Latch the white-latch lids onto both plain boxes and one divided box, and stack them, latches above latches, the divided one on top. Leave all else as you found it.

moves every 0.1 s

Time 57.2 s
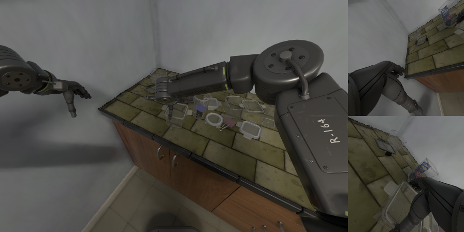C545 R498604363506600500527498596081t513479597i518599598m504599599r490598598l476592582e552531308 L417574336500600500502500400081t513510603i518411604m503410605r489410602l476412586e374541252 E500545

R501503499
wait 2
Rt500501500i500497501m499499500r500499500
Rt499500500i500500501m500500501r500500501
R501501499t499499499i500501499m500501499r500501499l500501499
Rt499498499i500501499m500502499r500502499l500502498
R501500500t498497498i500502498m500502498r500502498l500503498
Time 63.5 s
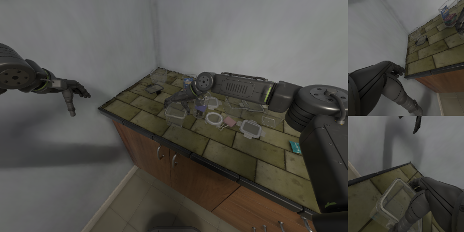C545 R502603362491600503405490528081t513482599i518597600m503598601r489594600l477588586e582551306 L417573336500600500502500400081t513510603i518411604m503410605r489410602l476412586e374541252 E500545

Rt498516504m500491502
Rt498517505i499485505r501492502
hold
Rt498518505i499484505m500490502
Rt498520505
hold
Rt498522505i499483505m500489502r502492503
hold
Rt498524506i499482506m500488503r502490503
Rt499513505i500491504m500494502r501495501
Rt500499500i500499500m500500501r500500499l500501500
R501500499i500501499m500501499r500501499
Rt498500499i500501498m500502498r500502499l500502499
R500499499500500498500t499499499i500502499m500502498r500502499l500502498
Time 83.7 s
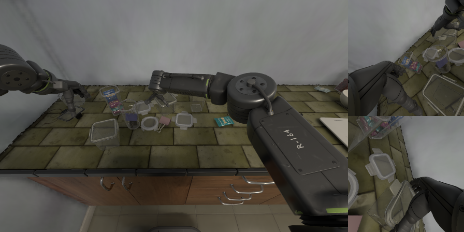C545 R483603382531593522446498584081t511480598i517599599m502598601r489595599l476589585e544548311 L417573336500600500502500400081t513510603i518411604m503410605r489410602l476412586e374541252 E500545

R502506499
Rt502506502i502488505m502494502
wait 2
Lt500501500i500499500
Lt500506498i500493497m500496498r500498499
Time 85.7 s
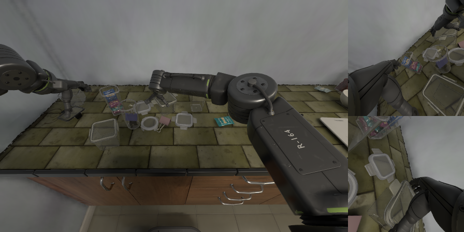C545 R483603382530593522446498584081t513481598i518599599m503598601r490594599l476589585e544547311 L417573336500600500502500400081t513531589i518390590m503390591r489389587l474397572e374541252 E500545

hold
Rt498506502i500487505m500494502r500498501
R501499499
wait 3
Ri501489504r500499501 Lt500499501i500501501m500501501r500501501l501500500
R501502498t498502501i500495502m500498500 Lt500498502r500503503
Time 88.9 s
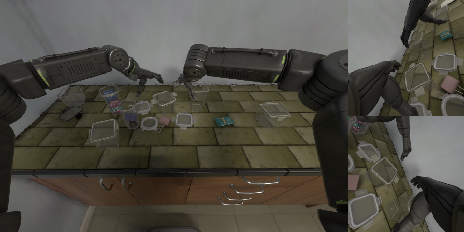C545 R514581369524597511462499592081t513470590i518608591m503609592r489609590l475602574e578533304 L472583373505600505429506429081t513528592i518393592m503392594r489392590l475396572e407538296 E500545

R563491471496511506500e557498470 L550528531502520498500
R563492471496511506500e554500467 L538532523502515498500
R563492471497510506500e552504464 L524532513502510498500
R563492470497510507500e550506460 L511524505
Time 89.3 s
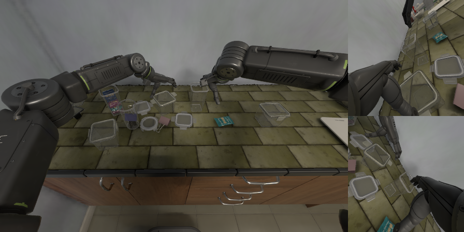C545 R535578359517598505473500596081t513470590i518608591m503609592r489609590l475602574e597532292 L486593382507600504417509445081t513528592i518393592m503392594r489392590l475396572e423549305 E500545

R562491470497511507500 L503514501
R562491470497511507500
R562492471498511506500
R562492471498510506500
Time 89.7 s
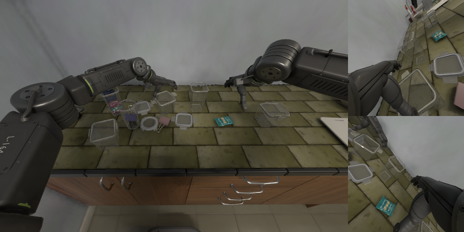C545 R559575349508600501487500599081t513470590i518608591m503609592r489609590l475602574e614536277 L487597383508600505416510446081t513528592i518393592m503392594r489392590l475396572e424551306 E500545

R561493472498510506500
R553494475498509506500
R543494479499507505500
R527496486499505503500
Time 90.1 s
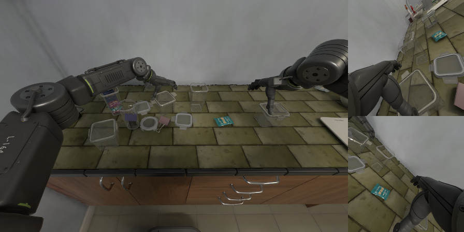C545 R576573341501600499497501600081t513470590i518608591m503609592r489609590l475602574e623543262 L487597383508600505416510446081t513528592i518393592m503392594r489392590l475396572e424551306 E500545

R513498492
R504499497
hold
hold
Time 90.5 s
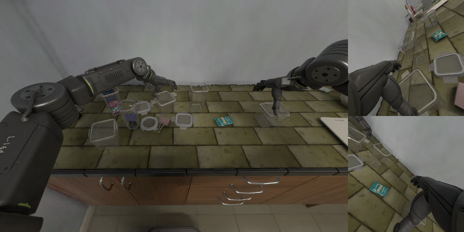C545 R578573340500600498498502600081t513470590i518608591m503609592r489609590l475602574e625544258 L487597383508600505416510446081t513528592i518393592m503392594r489392590l475396572e424551306 E500545

hold
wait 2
R497499499 L498499498
hold
L498499498
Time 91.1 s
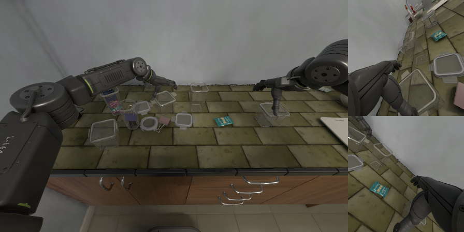C545 R578573340500600498498502600081t513470590i518608591m503609592r489609590l475602574e624544259 L487597383508600505416510446081t513528592i518393592m503392594r489392590l475396572e424551306 E500545

hold
hold
L498503499
L498507500
L498512500500501500500
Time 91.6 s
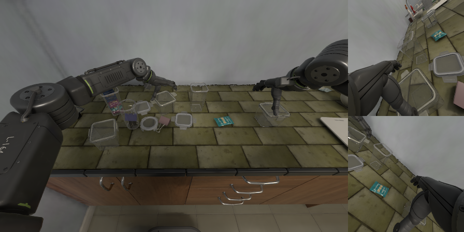C545 R578573340500600498498502600081t513470590i518608591m503609592r489609590l475602574e624544259 L486598383508600505416510446081t513528592i518393592m503392594r489392590l475396572e424552306 E500545

L498516500
L498515500
L498512500
L498508499
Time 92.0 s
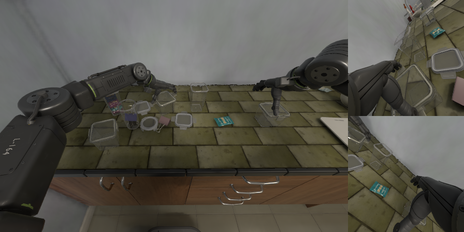C545 R578573340500600498498502600081t513470590i518608591m503609592r489609590l475602574e624544259 L486603384508600505416509447081t513529592i518393592m503392594r489392590l475396572e425555306 E500545

hold
hold
hold
Li500504503m500504503r500503502l501503503
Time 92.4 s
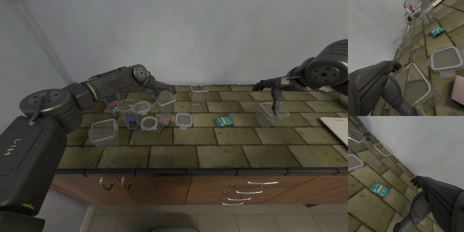C545 R578573340500600498498502600081t513470590i518608591m503609592r489609590l475602574e624544259 L486604384508600505416510447081t513529592i518393592m503392594r489392590l475396572e425556306 E500545

Li500509507m500510507r500509506l502507508
Li500513509m500513509r500512509l501510510
Li500513508m500514508r500512508l501509508
Lt500494504i500507504m500501500r500506504l500505504
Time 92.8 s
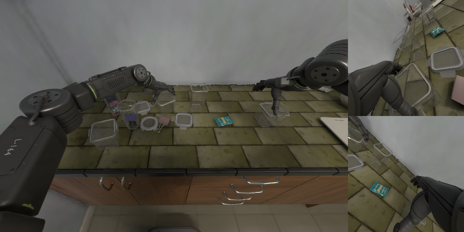C545 R578573340500600498498502600081t513470590i518608591m503609592r489609590l475602574e624544259 L486604384508600505416510447081t513529592i518403600m503402602r489403598l476406581e425556306 E500545

Lt500493505i500500499m500497497r500502501
Lt500489507i500502500m500498498r500504502l500502502
Lt500491505i500501500m500503501r500502501
Lt500494503i500502501r500503501
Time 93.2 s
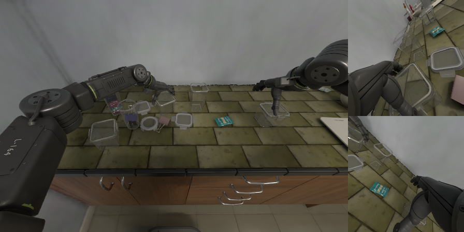C545 R578573340500600498498502600081t513470590i518608591m503609592r489609590l475602574e625544259 L486604384508600505416509447081t513522597i518403599m503402600r489404600l476409583e425556307 E500545

R499499499 Lt499497501i500504502r501505502
Lt498498501i499506503m500503501r501506502
Lt497497501i499507503m500504501r502506502
Lr502506502
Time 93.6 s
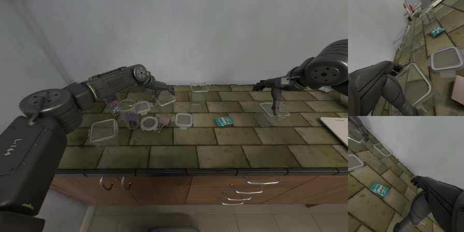C545 R578573340500600498498502600081t513470590i518608591m503609592r489609590l475602574e624544259 L486604384508600505416510447081t514520598i518402599m504402600r488405600l476410584e425556306 E500545

hold
L499500499t497496501i499508503m500506501r502507502
hold
Lt496495502i499509504m500507502
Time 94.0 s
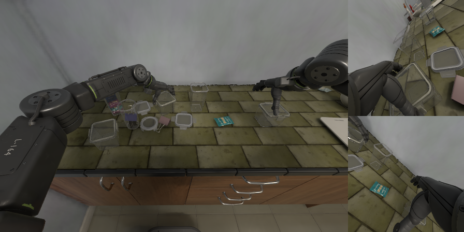C545 R578573340500600498498502600081t513470590i518608591m503609592r489609590l475602574e624544259 L486604384508600505416509447081t514519598i518402599m504402600r488406600l476410584e425556307 E500545

hold
Lt496493502i499511504m500507502r503507502
hold
Lt496491503m500508502
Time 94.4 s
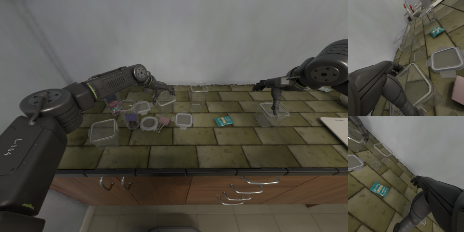C545 R578573340500600498498502600081t513470590i518608591m503609592r489609590l475602574e624544259 L486604384508600505416510447081t513520598i518403600m504403601r489406600l476410584e425556307 E500545

hold
Lt495490503i499512504m499509502r503508502
hold
Lt496488504i499512504
Lt496487504i499513504m500510502
hold
Lt496485504i498514504r503509503
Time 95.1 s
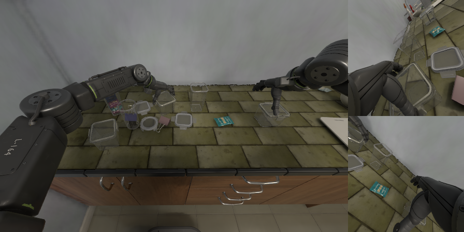C545 R578573340500600498498502600081t513470590i518608591m503609592r489609590l475602574e624544259 L486604384508600505416510447081t513520598i518404600m504404601r489407600l476410584e425556307 E500545

Lt496485505m499511503
Lt496484505i498515504
Lt496483506m499512503r503511503
Lt497481506
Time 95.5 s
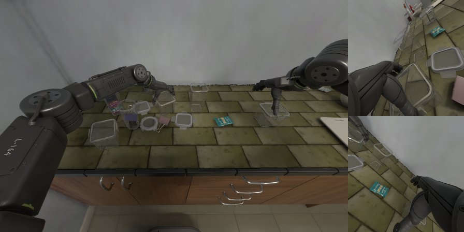C545 R578573340500600498498502600081t513470590i518608591m503609592r489609590l475602574e624544259 L486603384508600505416510447081t512521598i518405600m504404602r489408601l476410584e425556307 E500545

hold
Lt497478506i498515504
Lt497477507i498516505m499512502
Lt498475507i498517505m499513502r504510503
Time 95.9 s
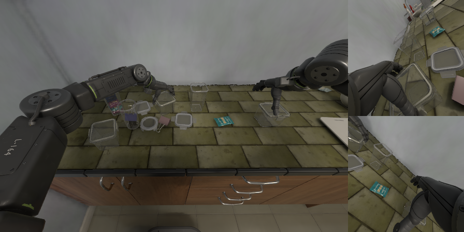C545 R578573340500600498498502600081t513470590i518608591m503609592r489609590l475602574e624544259 L486603384508600505416510447081t512521598i518405600m503404602r489408601l476410584e425556307 E500545

hold
Lt498473507i498518504m500514502
Lr504507502
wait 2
Lt499479507i499511504m499509502r502505501
Lt500496502i500503501m500502501r501501500
L499500498t500501500i500499500m500499500r500499500l500499499
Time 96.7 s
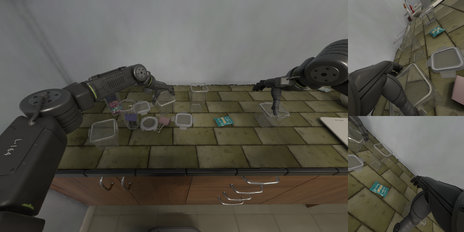C545 R578573340500600498498502600081t513470590i518608591m503609592r489609590l475602574e624544259 L486603384508600505416510447081t512521598i518404600m504404602r489407601l476410584e425556307 E500545

Lt499501499i500499499m500499499r500499499l500498499
L499500499499501502500t500502498i499499498m500499498r500499499l500497498
R499499499 L500501499498501504500t500502498i500498498m500498498r501498499l500497498
L500502499496500507500t500505495i500494495m500493494r501493495l500493494
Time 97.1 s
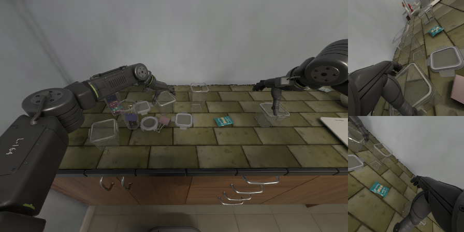C545 R578573340500600498498502600081t513470590i518608591m503609592r489609590l475602574e625544259 L486604384506600504415507447081t513524596i518402598m504401600r488405600l476407582e426555307 E500545

L501503499494500509500t498504496i500492495m499493495r501489491l500493494
L501503498494500509500t498502497i500495497m499495497r501490492
L501502498496500507500t500499500i500499500r500495496l499496496
L500501498498500505500t501498502
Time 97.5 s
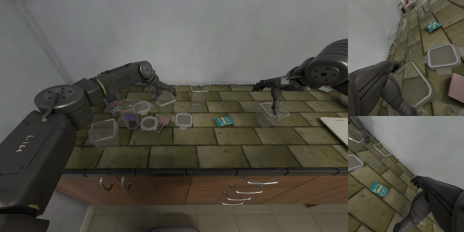C545 R578573340500600498498502600081t513470590i518608591m503609592r489609590l475602574e624544259 L486605383496600497415495447081t511528592i518396594m503395596r490394592l476400575e432554308 E500545

Lr500501501
Lt501498502
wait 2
Lt488496502i500506505m500507506r499507506
Lt485495502i500513506m500512505r499515506
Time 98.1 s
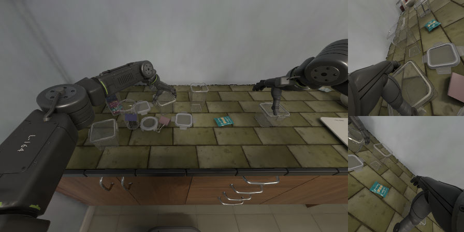C545 R578573340500600498498502600081t513470590i518608591m503609592r489609590l475602574e624544259 L486605383494600497415493447081t511525595i518397596m503396597r489396594l475399574e434554309 E500545

Lt485495501i500515506m500513505r499516506
Lt492488504i501516506m500516504r500516505
Lt497479508i501516505m500516503r501516503
Lt499479508i500516505m500516503r502516503
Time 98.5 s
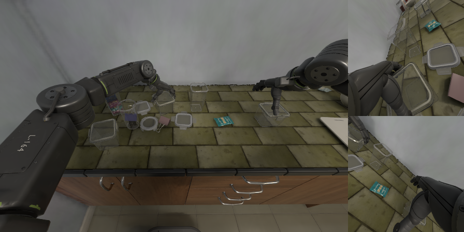C545 R578573340500600498498502600081t513470590i518608591m503609592r489609590l475602574e624544259 L486605384494600497415493447081t499524594i519405600m503404601r488409599l475399574e434553309 E500545

Li499516504m499516502r502516502
Li498516504m499516502r502516502
hold
Lm498516502
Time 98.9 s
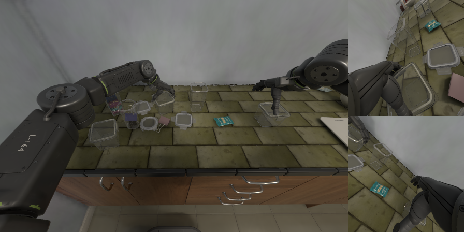C545 R578573340500600498498502600081t513470590i518608591m503609592r489609590l475602574e624544259 L486605384494600497415493447081t499523595i519408601m504407602r489412600l475399574e434553309 E500545

hold
hold
L499502499500500499500t499490504i499508502m499508501r501508501
L499501499t499500500i501500500m501500500r501500500
Lt500501499i500499499m500499499r500499500l500499499
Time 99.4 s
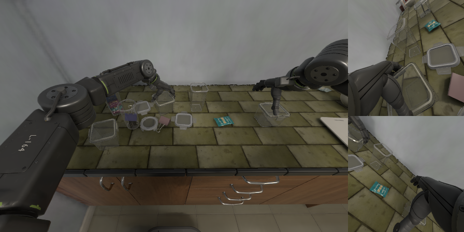C545 R578573340500600498498502600081t513470590i518608591m503609592r489609590l475602574e624544259 L486605384494600496415493448081t500523595i519408601m503407602r489412600l475399574e434554309 E500545

L499500499t500502498i500499499m500499499r500499500l499498498
L498500499501502499500t500502498i500499499m500498499r500499500l499498497
L497500500501505498500i500497498m500497498r500498500l499497497
L496500500501507497500t503504496i499489493m500491494r501489497l499497496
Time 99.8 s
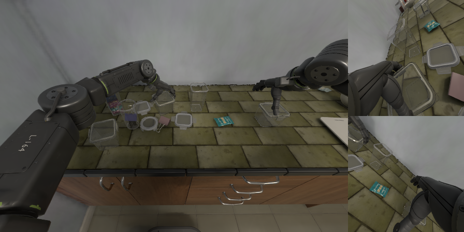C545 R578573340500600498498502600081t513470590i518608591m503609592r489609590l475602574e624544259 L486605384494600497415493449081t500527592i519406599m503405601r489410600l475397573e434554309 E500545

L497500500501508497500t507503497i499488493m500492496r501486493
L498500500t510501499i499491495m500494497r501489494
L499500499501503499500t508498502i499497499m500497499r500493495l501500500
Lt506497503i499501501r500497498l501501502
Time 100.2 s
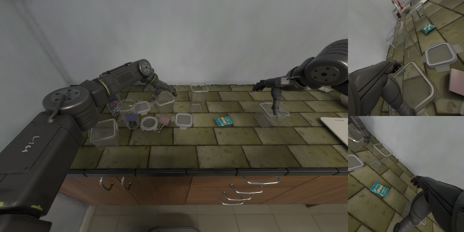C545 R578573340500600498498502600081t513470590i518608591m503609592r489609590l475602574e624544259 L485605384497600498411496456081t508530590i518394593m503396596r490396593l474394569e436556309 E500545

Lt505496504i500502502l501502503
Lt505496503l501503504
Lt505496502i500501501l501503504
hold
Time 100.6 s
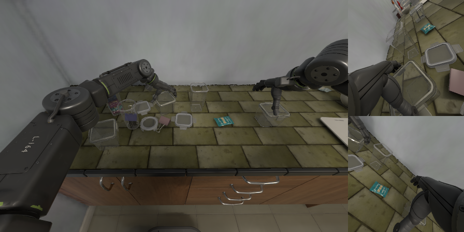C545 R578573340500600498498502600081t513470590i518608591m503609592r489609590l475602574e624544259 L485605384497600498410496456081t514526593i518396594m503396596r489395592l475397573e435556309 E500545

Lt502499500
Lt501500500
L499500499t500501499
Lt499502499
L499497499t499504497i500498498m500497498r500498498l500498498
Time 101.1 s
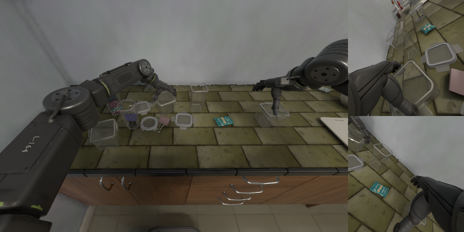C545 R578573340500600498498502600081t513470590i518608591m503609592r489609590l475602574e624544259 L485605385496600498410496456081t515527592i518396595m503396596r489395592l475399574e436556309 E500545

L499488498t499504497e501492501
L499478498t499503498e502488501
L498471498t499499501e502485501
L498473498t499498503i500499500e503487500
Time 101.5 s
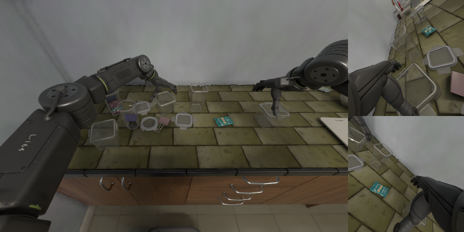C545 R578573340500600498498502600081t513470590i518608591m503609592r489609590l475602574e624544259 L485601384497600499410496456081t513531589i518394593m503393594r489393591l475397572e435552309 E500545

L498480498500499499500
hold
L499497499
hold
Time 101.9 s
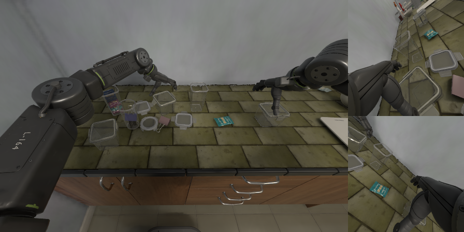C545 R578573340500600498498502600081t513470590i518608591m503609592r489609590l475602574e624544259 L485594384497600498411497455081t513528592i518393593m503393594r489393591l475397572e435549309 E500545

hold
L499499498
hold
hold
L499503497502499497500
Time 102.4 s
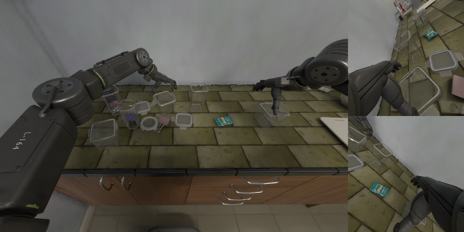C545 R578573340500600498498502600081t513470590i518608591m503609592r489609590l475602574e624544259 L485595385497600499411497455081t513528592i518393593m503393594r489393591l475397572e435550309 E500545

L500507496503498494500
L500514494504497492500
L500520494505497491500
L500521495504497493500
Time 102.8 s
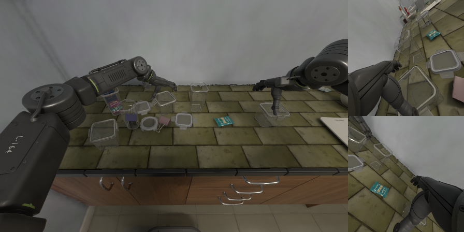C545 R578573340500600498498502600081t513470590i518608591m503609592r489609590l475602574e624544259 L486600383506600504412507452081t513528592i518393593m503393594r489393591l475397572e428553307 E500545

L500519497
L500512498
hold
Lt499500500
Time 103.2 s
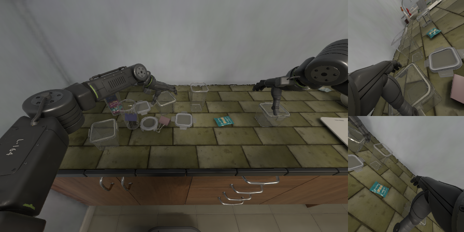C545 R578573340500600498498502600081t513470590i518608591m503609592r489609590l475602574e624544259 L486604383508600505413510451081t512529592i518393593m503393594r489393591l475397572e426556307 E500545

hold
hold
Lt499499500
hold
hold
L500500499t501499500
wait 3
Lt501501500i500506505m500505504r500505504l501505505
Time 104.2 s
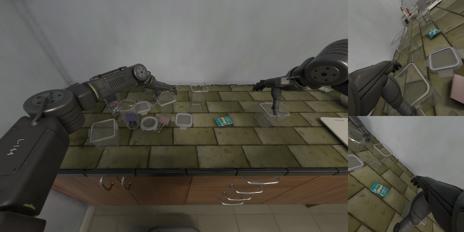C545 R578573340500600498498502600081t513470590i518608591m503609592r489609590l475602574e624544259 L486604383508600505413509451081t512528591i518393593m503393594r489393591l475397572e426556307 E500545

Li500512508m500511508r500510508l501509509
Li500514509m500512508r500512508l501510509
Li500513508m500513508r500512508l501510508
Lt500495503i500504501m500500499r500505503l501504503
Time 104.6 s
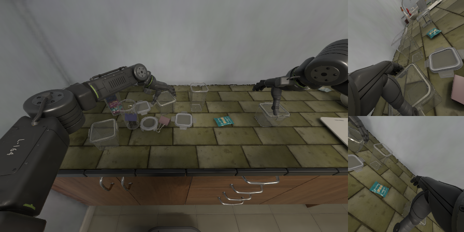C545 R578573340500600498498502600081t513470590i518608591m503609592r489609590l475602574e624544259 L487604384509600505413510451081t513529591i518403601m503405603r489404600l476408583e426556307 E500545

Lt499494504m500497497r500501500l500501501
Lt500492505i500506502m500500499r500503501l500501500
Lt500491505i500507503l500503502
Lt499496503i500508504r500503501
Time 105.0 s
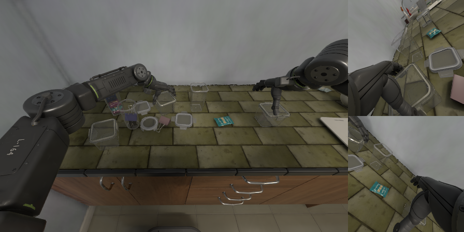C545 R578573340500600498498502600081t513470590i518608591m503609592r489609590l475602574e625544259 L486604384508600505413510451081t514522596i518403600m503403601r489404599l476410584e426556307 E500545

L499501499t498497502i500510504r501505502
Lt497498501i500512504m500503500r501506502
Lt497497501
Li500513505m500503501r500507502
hold
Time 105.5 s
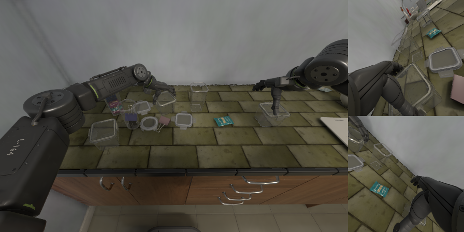C545 R578573340500600498498502600081t513470590i518608591m503609592r489609590l475602574e624544259 L486604384508600505413510451081t514521597i518403600m503404601r489404599l477412585e426556307 E500545

Lt496496501i500515505m500504501
hold
Lt496495502i500517505m500505501r501507502
L499502499
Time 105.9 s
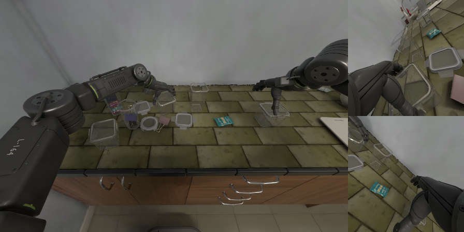C545 R578573340500600498498502600081t513470590i518608591m503609592r489609590l475602574e624544259 L486604384509600505413510451081t514521598i518403600m503404601r489405599l477412585e426556307 E500545

Lt496494502i499519505m500506501r501508503
hold
Lt495492503i499520506m501507502r501509503
hold
